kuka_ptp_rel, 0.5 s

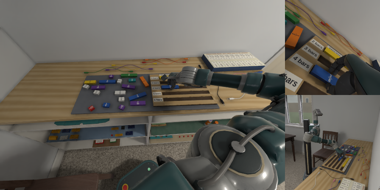R joints 79 101 -99 124 -141 53 -106, 409 -443 37, 5 -2 -100, 86 -50 6, 27, tips 14 27 123, 24 70 125, 6 69 124, -10 43 56, -22 42 51. Torso joints 604. Base. Head -32 52. Camera 114 -45 538, 52 -32 -79, -53 -85 0

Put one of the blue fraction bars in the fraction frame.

PTP_REL {A1 0.63, A2 0.61, A3 2.26, A4 0.35, A5 2.91, A6 1.44, A7 -2.53}
GRIP(31.9)
SET_thumb({thumb_x 0.2, thumb_y -2.2, thumb_z 0.4})
SET_middle({middle_x 0.0, middle_y -1.1, middle_z -0.1})
